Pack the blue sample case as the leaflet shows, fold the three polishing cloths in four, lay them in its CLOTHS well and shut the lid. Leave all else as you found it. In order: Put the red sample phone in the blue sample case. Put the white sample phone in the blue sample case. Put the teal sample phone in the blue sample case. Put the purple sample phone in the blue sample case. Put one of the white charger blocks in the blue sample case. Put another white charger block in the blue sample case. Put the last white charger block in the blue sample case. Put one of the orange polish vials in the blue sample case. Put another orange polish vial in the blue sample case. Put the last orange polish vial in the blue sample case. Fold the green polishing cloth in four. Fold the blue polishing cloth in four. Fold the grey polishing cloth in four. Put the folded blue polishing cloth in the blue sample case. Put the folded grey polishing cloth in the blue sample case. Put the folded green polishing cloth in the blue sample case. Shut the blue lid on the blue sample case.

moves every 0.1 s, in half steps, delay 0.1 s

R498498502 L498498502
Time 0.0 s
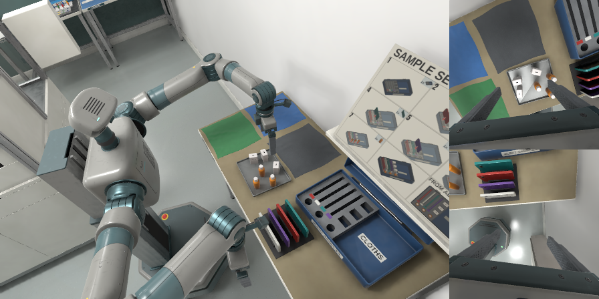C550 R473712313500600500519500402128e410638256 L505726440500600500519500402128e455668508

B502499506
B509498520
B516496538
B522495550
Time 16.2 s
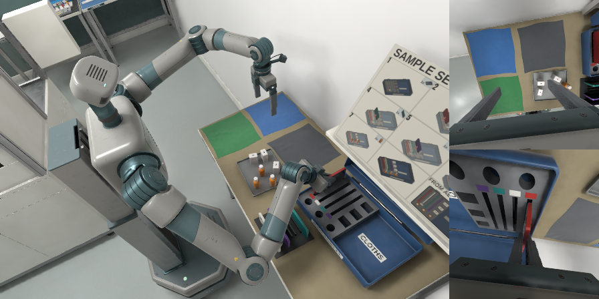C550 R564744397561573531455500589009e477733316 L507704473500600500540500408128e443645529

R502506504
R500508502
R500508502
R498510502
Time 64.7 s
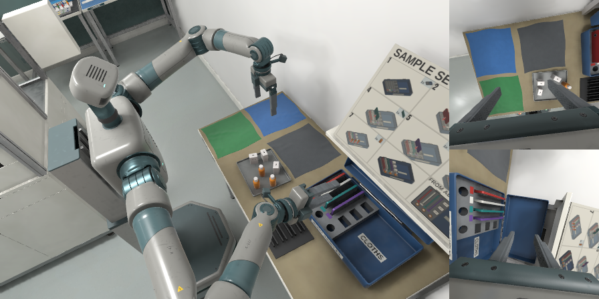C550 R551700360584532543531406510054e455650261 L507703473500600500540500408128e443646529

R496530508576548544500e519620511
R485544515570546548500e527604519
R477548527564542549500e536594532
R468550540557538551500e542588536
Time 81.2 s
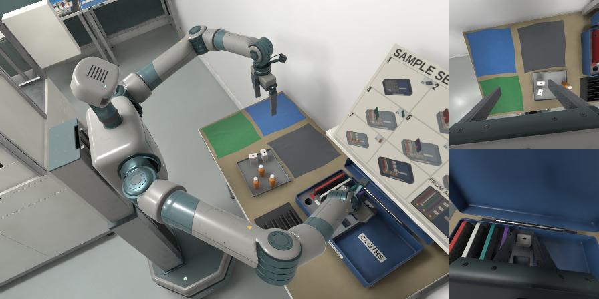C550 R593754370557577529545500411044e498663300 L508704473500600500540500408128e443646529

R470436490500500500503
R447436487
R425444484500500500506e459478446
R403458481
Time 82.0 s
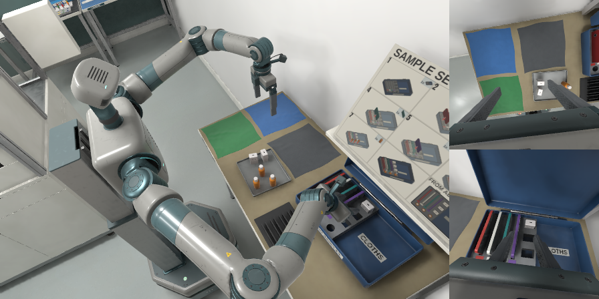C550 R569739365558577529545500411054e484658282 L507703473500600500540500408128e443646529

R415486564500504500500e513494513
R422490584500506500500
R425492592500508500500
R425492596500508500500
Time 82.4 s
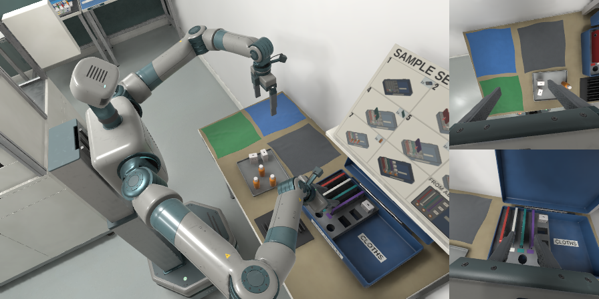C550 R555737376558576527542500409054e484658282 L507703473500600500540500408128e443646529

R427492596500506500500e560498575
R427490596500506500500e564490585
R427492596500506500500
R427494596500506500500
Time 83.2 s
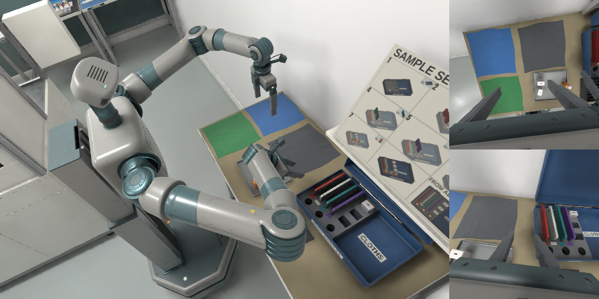C550 R530736408560577522535500406054e504658311 L507704473500600500540500408128e443646528

R425500594500506500500e543510640
R425502594e533514646
R425500594500504500500e527514648
R423504594500504500500e516518651
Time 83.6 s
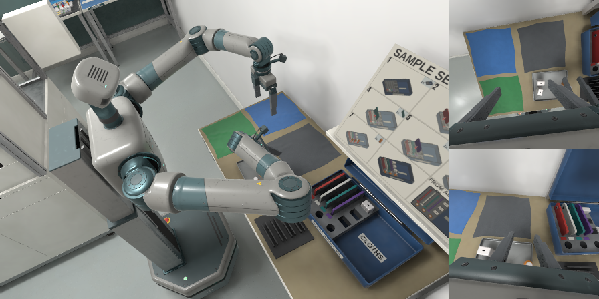C550 R518736424561577520531500405054e511659335 L508704473500600500540500408128e443646528

R425500594500506500500e508518651
R425506592500506500500e501524644
R432506587e491524634
R453524568500504500500e491530598
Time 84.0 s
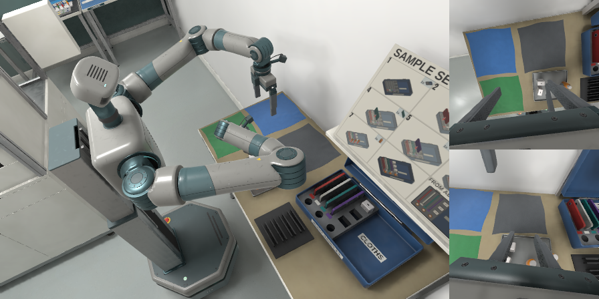C550 R505737440562577518528500404054e513662360 L507704473500600500540500408128e443646528

R478538545
R497546522
R506540508
R506524502
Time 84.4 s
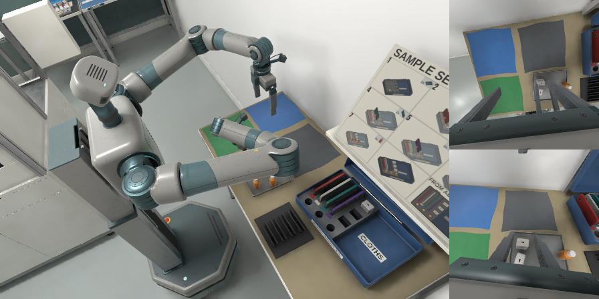C550 R501744448562577516526499404054e512668374 L507704474500600500540500408128e443645528

hold
hold
hold
hold
hold
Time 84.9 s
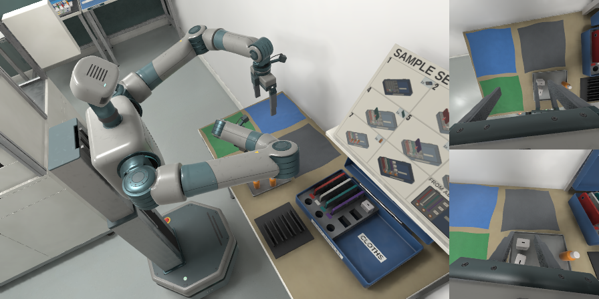C550 R502746448562577517527500404054e512670374 L507704473500600500540500408128e443645529

hold
R498500498
R500500498
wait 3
R498504498
R498512498
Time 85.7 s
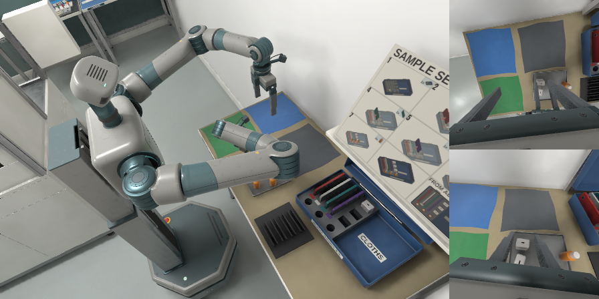C550 R502746448562577517527500404054e512671373 L507704473500600500540500408128e443645529

R498522498
R500530498
R498536500e498524502
R498536500e498522502
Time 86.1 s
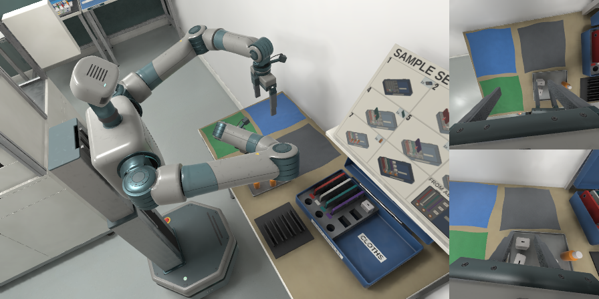C550 R502750448562577517527500404054e511673373 L507704473500600500540500408128e443645529

R498530500e498518502
R498524498
hold
R498504500
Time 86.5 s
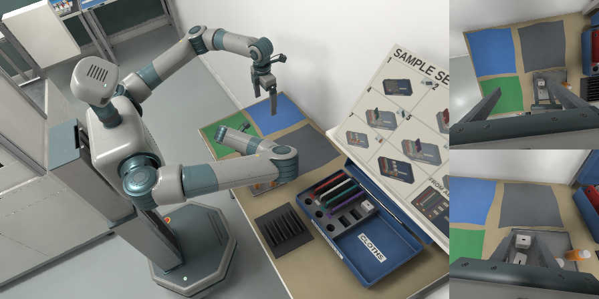C550 R502755448562577517527500404054e511677374 L507704473500600500540500408128e443646528

hold
hold
R498498500500500500460
R498498500500500500460
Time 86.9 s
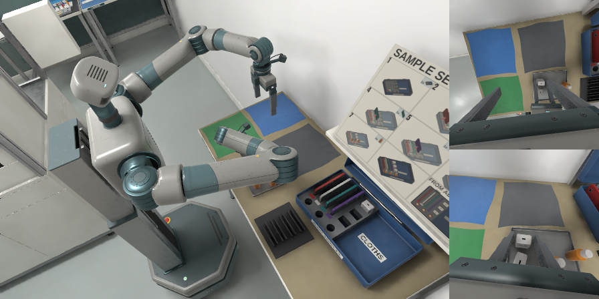C550 R502756448562577517527500404050e511677374 L507704473500600500540500408128e443646528

R498498498500500500461
hold
hold
R498498500
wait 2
R498486500
R498470500
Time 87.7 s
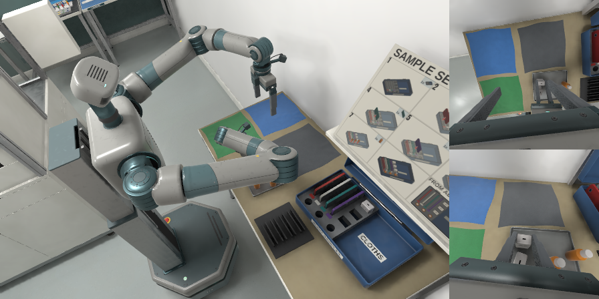C550 R502756448562577517527500404039e511677374 L507704473500600500540500408128e443646528

R498446500
R498426498e504450496
R498406498e506430492
R500394494e507424486
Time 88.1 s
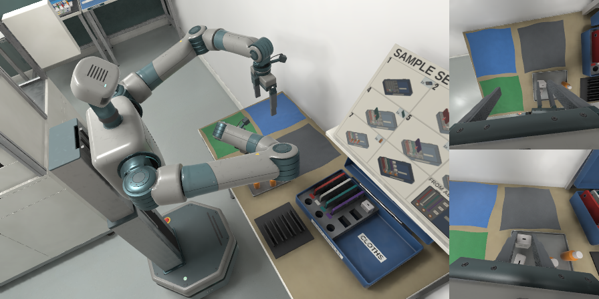C550 R502747448562577517527500404039e512673373 L507704473500600500540500408128e443646528

R509410474500498498500e506434462
R523436449
R536464424500496500500
R545484404500494500500e503480366
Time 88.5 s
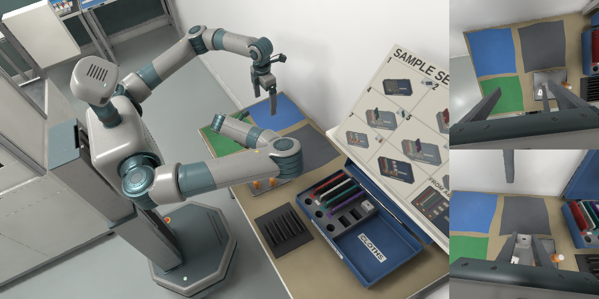C550 R505733443562577518528500404039e513661368 L507704474500600500540500408128e443645529

R549496394500494500500e496488352
R550500392500494500500e488492341
R550500392500494500500e476494343
R550500392500494500500e466494342
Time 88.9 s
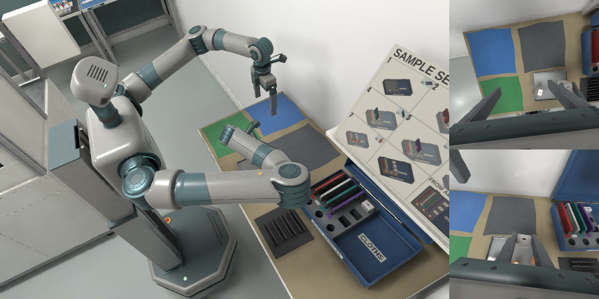C550 R514732425561577520532500405039e513658344 L507703473500600500540500408128e443646529

R550502392500494500500e454500345
R550500392500494500500e444502347
R548502392500494500500e435502353
R550498392500494498500e427500356
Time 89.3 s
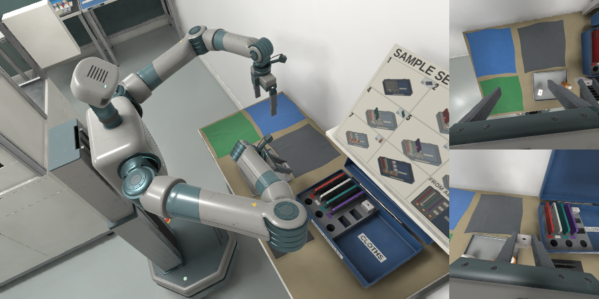C550 R523733407560577523535500406039e506658316 L507704473500600500540500408128e443646529

R550500392500494498500e421506368
R550500392500494498500e416506380
R549500394500494500500
R550500392500494500500
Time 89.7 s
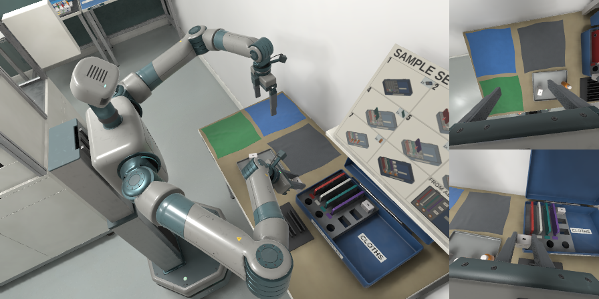C550 R532733388559576525539500408039e492658292 L507703473500600500540500408128e443646529

R549500394500494500500
R550500392500494500500
R549500394498494498500
R551500398500494498500
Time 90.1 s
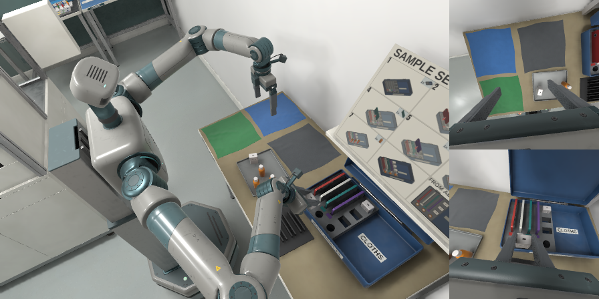C550 R541734370558577528543501410039e477660275 L507704473500600500540500408128e443646529

R564506419
R579512442
R596520471e535490528
R604526495e560482547
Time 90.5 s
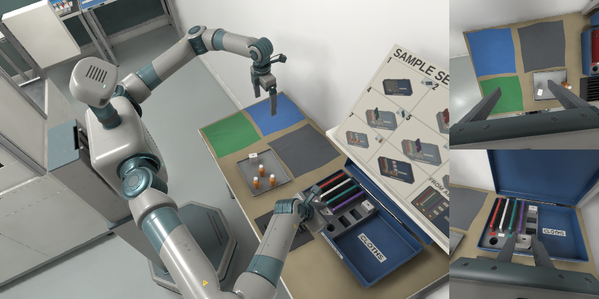C550 R553736356557577529545501411039e468662268 L507703473500600500540500408128e443646529

R607526517498500498500e577486562
R605524531e582490572
R592520539e580494576
R578518540e570494572
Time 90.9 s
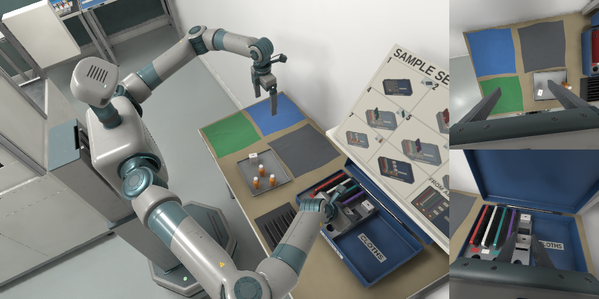C550 R572741359557577529545500411039e479660277 L508703473500600500540500408128e443646529

R553518531
R529520519
R510516508
R502506504
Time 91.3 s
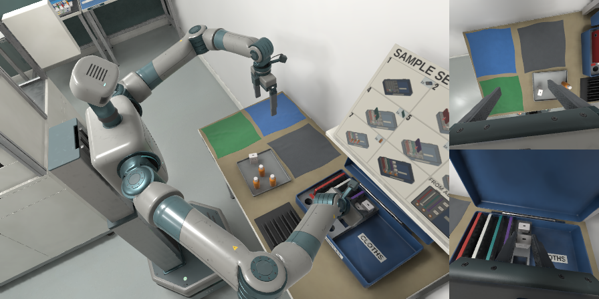C550 R581745364557577529545500411039e488660286 L508704473500600500540500408128e443645529

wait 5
R496496502
hold
hold
R498496502
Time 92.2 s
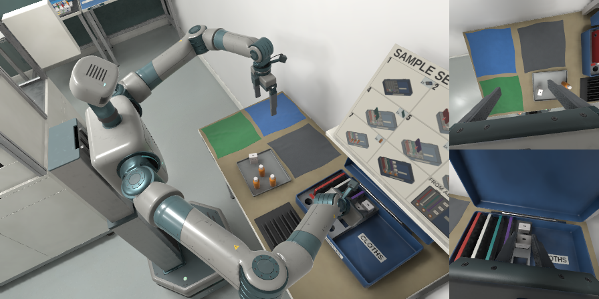C550 R581745364558576529545500411039e488660287 L507704473500600500540500408128e443645529

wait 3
R498498502
R498500502
R498504502
R498506502
R498508502
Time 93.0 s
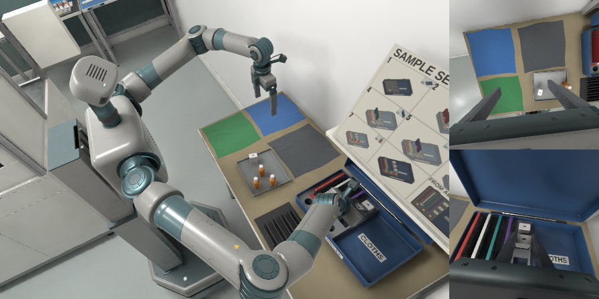C550 R581746364558576529545500411039e489660287 L507704473500600500540500408128e443645529

R498510502
R496510502
R496510502
R496510502
